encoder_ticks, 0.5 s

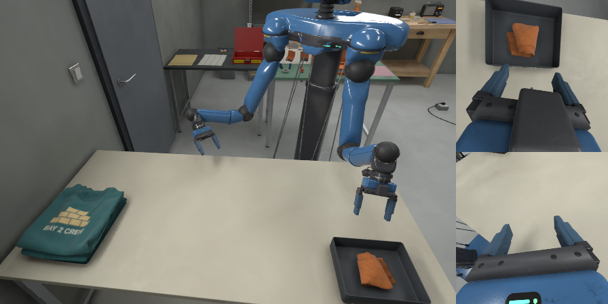R joints 31 19 88 61 -110 98, 540 -276 108, 26 80 -54, 95 -31 0, 86. L joints 36 18 116 8 -103 -4, 518 494 173, 49 20 -85, 45 -89 5, 92. Torso joints 597. Base. Camera 1264 481 907, -59 -52 -62, -64 76 -3
2399,2265,3050,2742,799,3163,86,2453,2256,3366,2134,881,1997,92,597,0,0,2048

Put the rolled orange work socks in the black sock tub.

2405,2268,3079,2757,779,3194,94,2435,2157,3501,2136,885,1983,92,597,0,0,2048
